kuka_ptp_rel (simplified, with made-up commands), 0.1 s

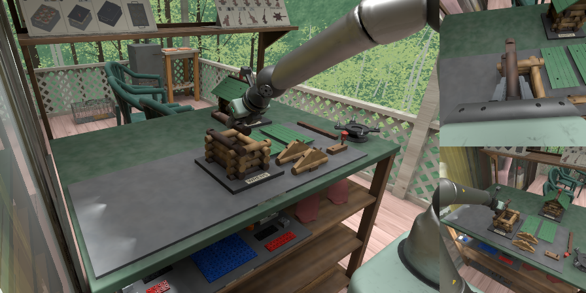R joints -70 18 -54 114 -11 13 33, 590 161 188, 71 -3 -71, -3 -100 1, 26. Torso joints 473. Camera -55 643 504, 75 -50 -44, -55 -83 0

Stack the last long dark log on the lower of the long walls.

PTP_REL {A1 5.56, A2 -1.07, A3 3.72, A4 2.06, A5 0.50, A6 -2.94, A7 -3.13}
GRIP(18.0)
